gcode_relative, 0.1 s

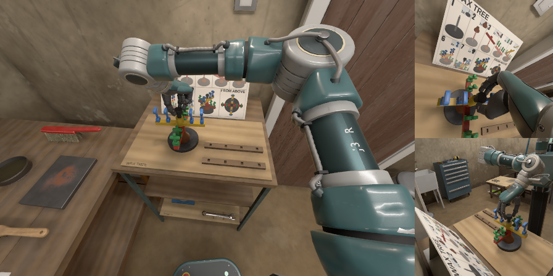R 568 62 1040, 0 0 -100, 81 -59 0, 26, tips 16 26 124, 24 67 126, 6 67 125, -9 41 58, -22 41 52. Camera 133 -6 1375, 66 -5 -75, -8 -100 0

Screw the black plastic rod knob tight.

G91 G1 X0.0 Y-0.5 Z0.2 A0.0 B0.1 C11.5 S30.2
M100 (thumb) 0.0 -1.2 -0.1
M100 (index) 0.4 1.7 0.0
